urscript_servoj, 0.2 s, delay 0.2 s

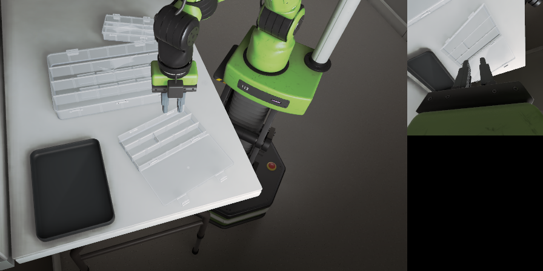R joints 7 30 -19 90 -20 61 -40, 427 -124 173, -1 0 -100, -55 84 1, 24. Torso joints 219. Camera 893 104 802, -55 -16 -82, -43 89 12
servoj([0.1298, 0.5160, -0.3329, 1.5668, -0.3408, 1.0659, -0.6992])
rq_move(191)
set_torso([0.219])

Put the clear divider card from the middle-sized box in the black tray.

servoj([0.1468, 0.6348, -0.4142, 1.5855, -0.4093, 0.9216, -1.0273])
